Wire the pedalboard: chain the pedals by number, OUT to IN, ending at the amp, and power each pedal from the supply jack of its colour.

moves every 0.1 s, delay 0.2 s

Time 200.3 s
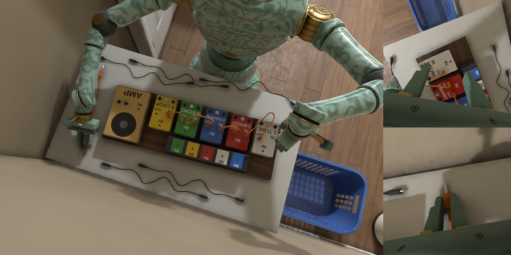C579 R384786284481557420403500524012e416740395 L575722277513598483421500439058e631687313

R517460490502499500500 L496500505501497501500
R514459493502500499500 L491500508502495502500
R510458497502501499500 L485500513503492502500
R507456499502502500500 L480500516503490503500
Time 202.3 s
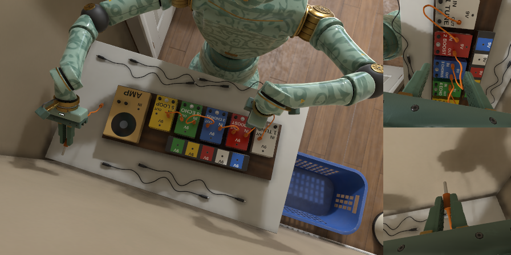C579 R396719280475564427405500532012e416715385 L547723299498600501460500408058e617678313

R503476501501501499500 L488500511501493503500
R506453502502503499500 L475500520502487506500
R508445504502504500500 L471500524501485507500
R509449504502505500500 L471502524501485507500
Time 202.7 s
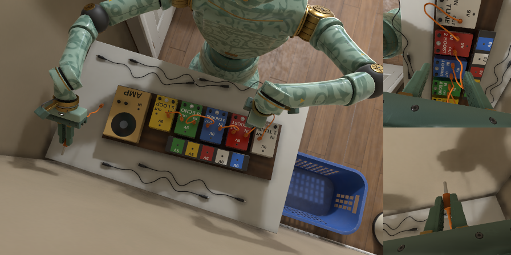C579 R397713280475565428406500533012e419709382 L543723302495600502467500406058e615677314

R513456505502508499500 L471506523502484507500
R517463506501511499500 L471509523501484507500
R523471508501514500500 L470512524500485507500
R527479509501517500500 L470515524500485508500
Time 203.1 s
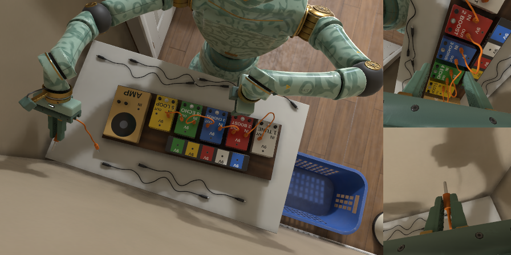C579 R402692281469567433409501542012e425697375 L530725312484599501490500400058e610675314

R531488510501520500500e513481494 L470519523500485508500
R536494512501522499500e514481495 L470521522499484508500
R538498514500524499500 L470523523498484508500
R536499513500523500500 L472522522498486507500
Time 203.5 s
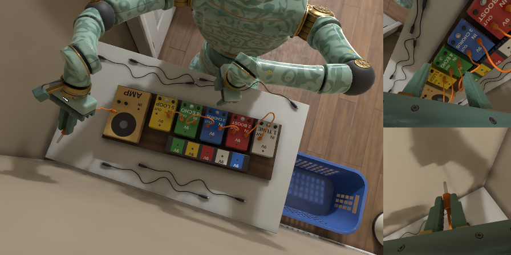C579 R414684285452568444424500565012e430689372 L517732322474597496513500401058e601673315

R522500508501514500500 L482514514499491505500
R508500503501505499500
R501500501500501499500
hold
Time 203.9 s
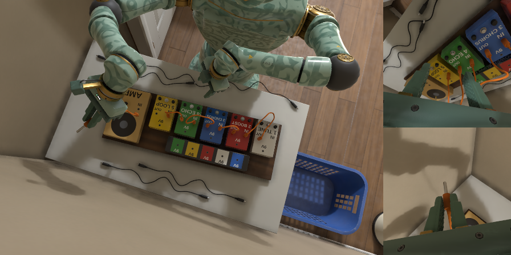C579 R426684289439567459444499583012e436683369 L508739330468594489530500405058e593671317

hold
B500501498
B499506488
B497513473
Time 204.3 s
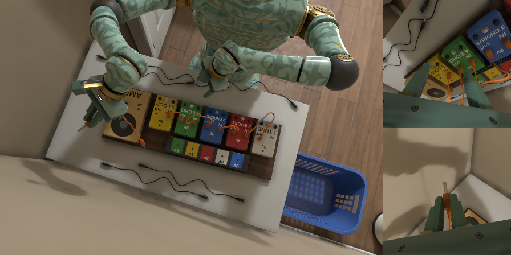C579 R426684289439568459444500583012e436683369 L507739330467594490530500405058e593671317

B495520458
B494525447
B493530438
B493533432
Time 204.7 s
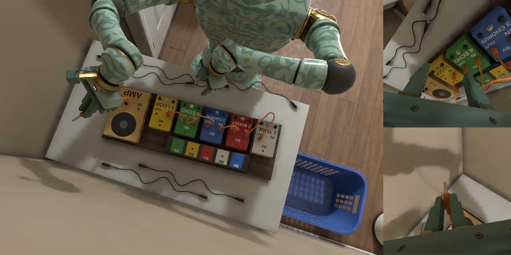C579 R421684301435568465452500588012e439683383 L505739334466594493521500402058e589672313

B493533431
B494531434
B494529440
B495524450
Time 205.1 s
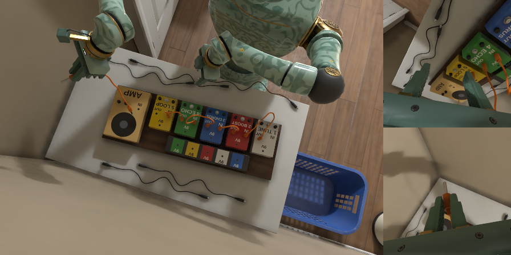C579 R413684329429568479471500596012e447683406 L502739344466594500500500400058e579671306

B496517464
B497510479
hold
hold
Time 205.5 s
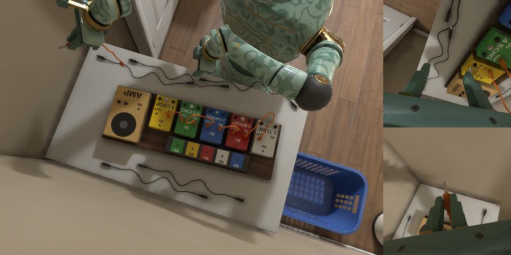C579 R411683349427568488484500599012e454683417 L501739351466594504487500401058e573671303

hold
hold
hold
hold
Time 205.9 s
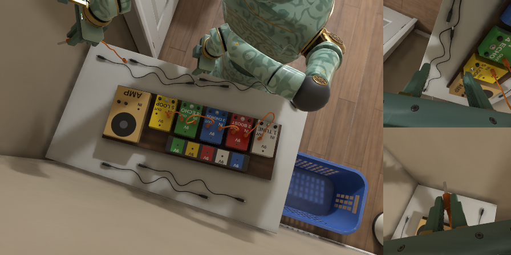C579 R410684349427568489485500599012e454683417 L501739351466594505486500401058e573672303

R527505504
R553512507 L500500500
R559517509 L499502501500500501500
R553522508 L496506502500500502500
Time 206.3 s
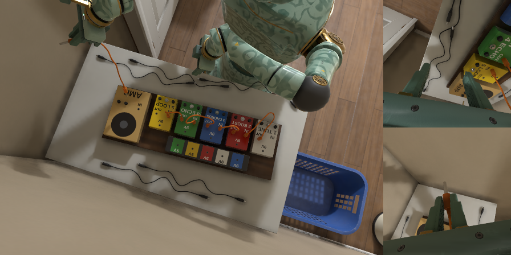C579 R418685350427567488484500599012e454681421 L501739351466594505486500401058e573672303

R542528507 L491511502500500502500
R533532506 L487514502501500503500
R524534504 L484518502501500505500
R517535503 L481522502501500506500
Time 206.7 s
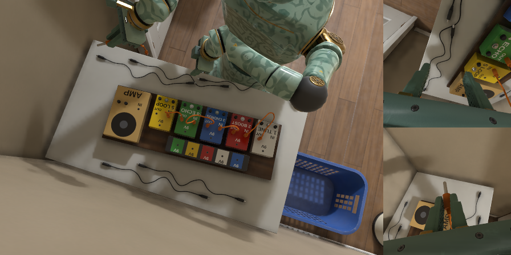C579 R439696352426567488484500599012e456676425 L498743352464593505486500401058e570674303

R509533502 L478525502500500507500
R503529501 L477527503500500507500
R501523500 L477527504501500507500
R501517500 L479524503501500507500
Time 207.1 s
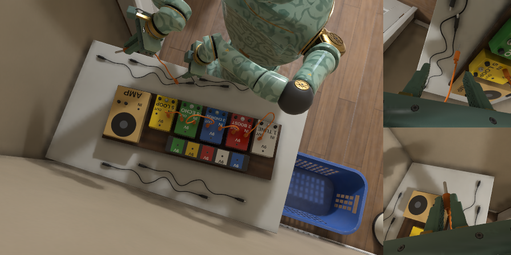C579 R445710353427567489485500599012e454679424 L489753353456589506486500401058e563682303

R500509500 L488514501501500505500
L496505501
hold
R501498501
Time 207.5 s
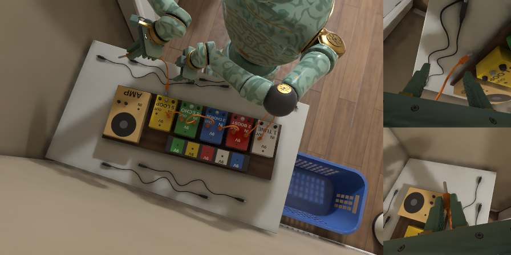C579 R445717353427567489485500599012e453682424 L482762354449586507486500401058e559688303

hold
R501495501
R501492500 L501499500
R501490500
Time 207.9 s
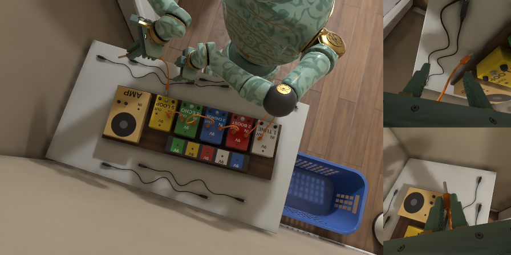C579 R445716353427567489485500599012e453681424 L482762354449586507486500401058e558688303

R501491500
R500494501
R500499501
R500507500
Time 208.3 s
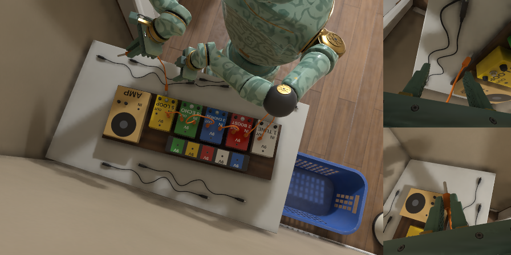C579 R445713353427567489485500599012e454680424 L482762354449586507486500401058e559688303

R501513500
R501509501
R501503501
hold
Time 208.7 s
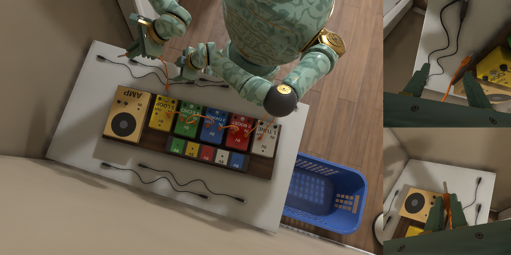C579 R445716353427567489485500599012e453681424 L482762354449586508486500401058e559688303

hold
R500496500
R500492500
R501490501
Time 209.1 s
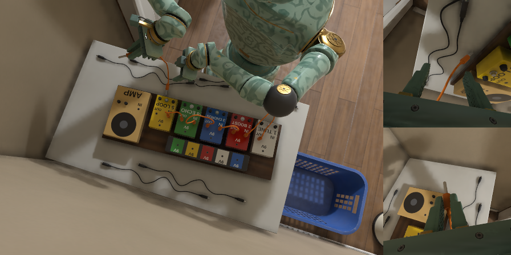C579 R445717353427567489485500599012e453681424 L482762354449586507486500401058e559688303

R501491501
R501494500
R500498500
R500506500
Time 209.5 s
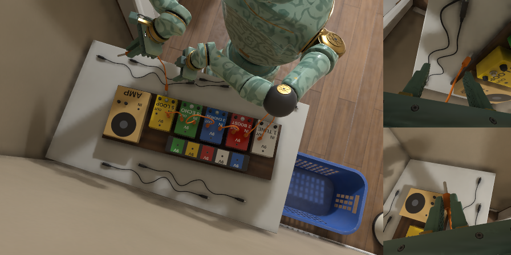C579 R445713353427568489485500599012e454679424 L482762354449586507486500401058e559688303

R500513501
R501510501
hold
hold
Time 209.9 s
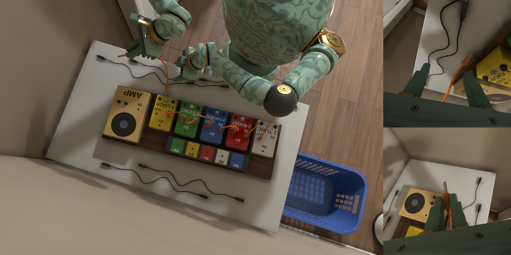C579 R445716353427567489485500599012e453681424 L482762354449586508486500401058e559688303

hold
R500499500
hold
R501497500
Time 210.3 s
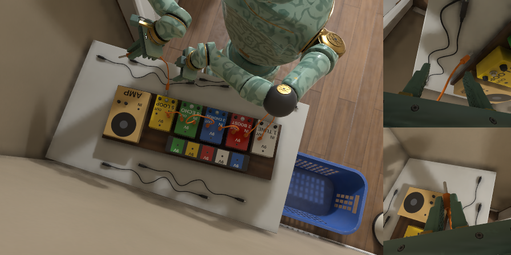C579 R445717353427567489485500599012e453681424 L482762354449586507486500401058e559688303

R501493501
R500491501
R500491500
R501493500
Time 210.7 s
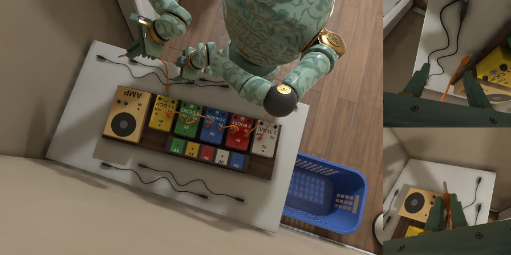C579 R445714353427568489485500599012e454680424 L482762354449586507486500401058e559688303

hold
R500503501
R500511501
R500511500
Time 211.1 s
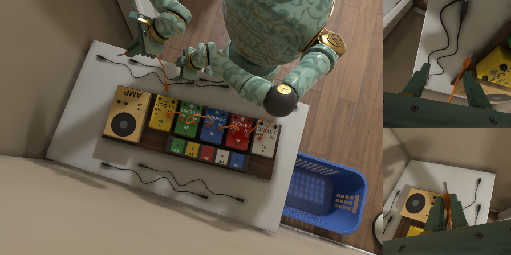C579 R445713353427567489485500599012e454680424 L482762354449586507486500401058e559688303

R501505500
hold
hold
hold
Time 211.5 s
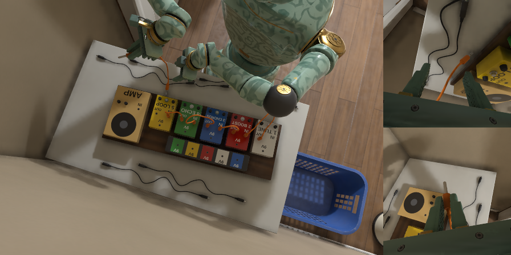C579 R445716353427567489485500599012e453681424 L482762354449586507486500401058e559688303

R500496500
R500492501
R501490501
R501491501
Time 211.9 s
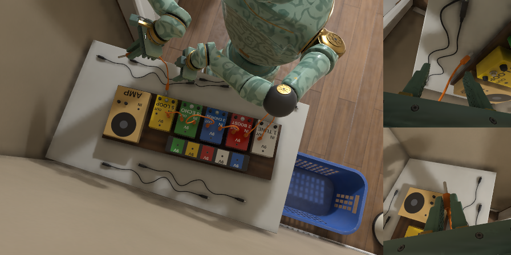C579 R445715353427567489485500599012e454680424 L482762354449586507486500401058e559688303

R501494500
R501499500
R500507500e497506498
R500513500e495510497
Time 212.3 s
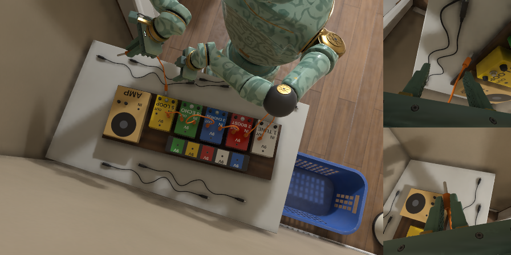C579 R445713353427567489485500599012e454679424 L482762354449586507486500401058e559688303

R500509500
R501503501
hold
hold
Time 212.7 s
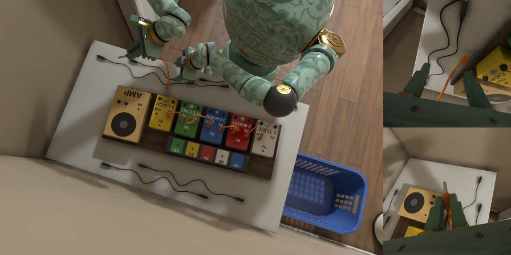C579 R445717353427567489485500599012e453682424 L482762354449586508486500401058e559688303

hold
L496511490497500509500
L492523481494500518500
L491527478493500522500
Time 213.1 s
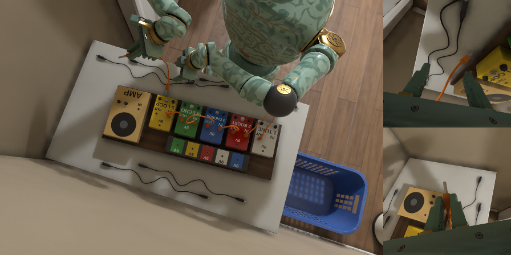C579 R445717353427567488485500599012e453682424 L481764352444583506486498401058e559689302

L492524480494500521500
L496514488497500513500
L499505496499500505500
hold
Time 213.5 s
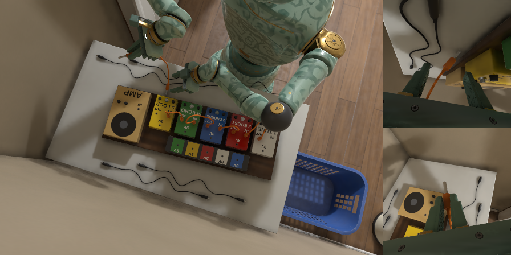C579 R445717353427567489485500599012e453682424 L478774344425566501488487402058e561706294

hold
hold
hold
L501499501
hold
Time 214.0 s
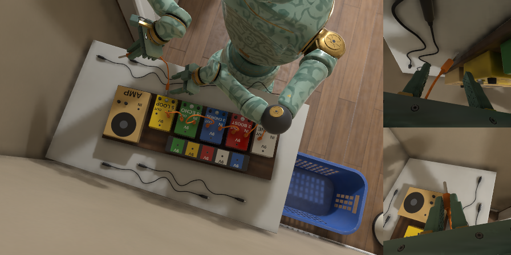C579 R445717353427567489485500599012e453682424 L478774344424565501488487402058e561707294

hold
L494507501499500496500
L488513502499500493482
L489511502
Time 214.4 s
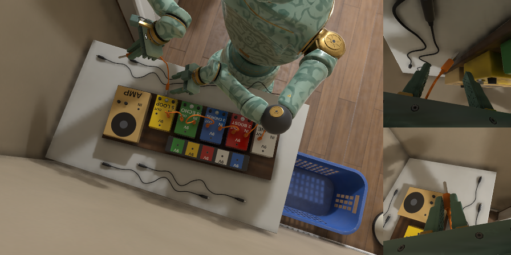C579 R445717353427567489485500599012e453682424 L477775345426567500488487402058e560707295

L494506501500500498460
L498502500
hold
hold
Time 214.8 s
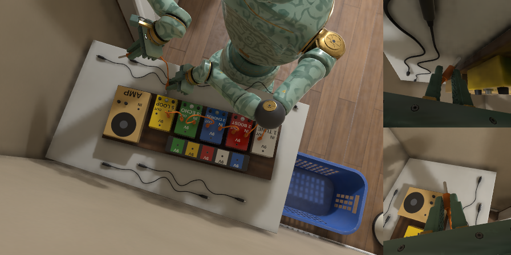C579 R445716353427567488485500599012e453682424 L474777345428570500487486402014e557706298

R499500499500502498500 L500502500500499499500
R499499498501507491500 L501490498500496498500
R499499496502513484500 L502475497501494498500
R499498496501516481500 L503465497502493498500
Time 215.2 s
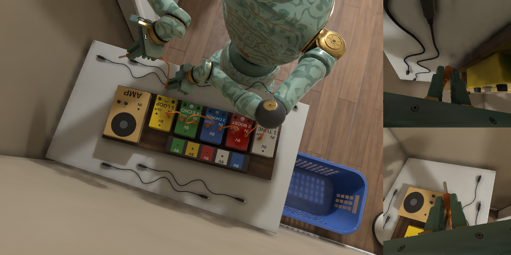C579 R445717352431572492490500599012e454681423 L474776345429570498489486402013e557705299

R500499496500516480500 L504464497501492498500
R499499495498516479500 L504465498501492498500e505468509
R499499495497516480500e502501495 L503465498501493498500e507467510
R499499495496516481500e502501493 L503464496502492498500
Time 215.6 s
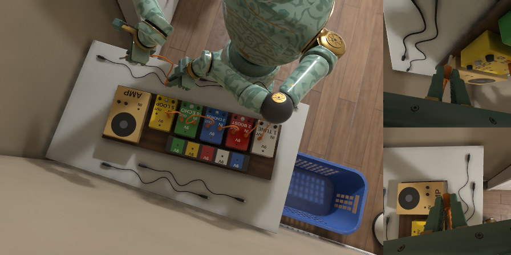C579 R444717350456589506515500599012e457678418 L475761343432572491500489401013e559692301

R499498495495516481500 L503463495502490498500
R498497494493516481500 L504464492502486498500
R497496494492517482500 L503463490502483498500
R496495494492518484500 L504462488503480497500
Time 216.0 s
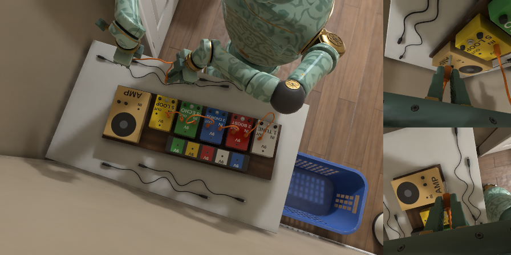C579 R443716348486599505539501592012e457679415 L476745340436575483516491402013e563679306

R495494493491518485500e492514500 L504461487504477497500
R495494493489518485500e488518502 L504461486505476498500
R494494494488518485500e489515508 L504462486505476499500
R495493492487518486500 L504461486505476499500
